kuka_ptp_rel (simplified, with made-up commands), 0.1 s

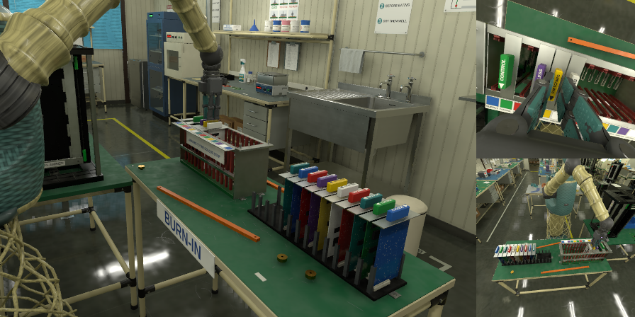R joints 133 -10 18 81 -9 -51 36, 833 46 233, 1 -1 -100, -18 -98 0, 18. Torso joints 670. Base. Camera -85 -1080 538, 65 69 -32, 73 -68 4

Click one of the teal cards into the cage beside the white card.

PTP_REL {A1 1.48, A2 0.45, A3 -1.30, A4 1.48, A5 1.64, A6 0.09, A7 3.23}
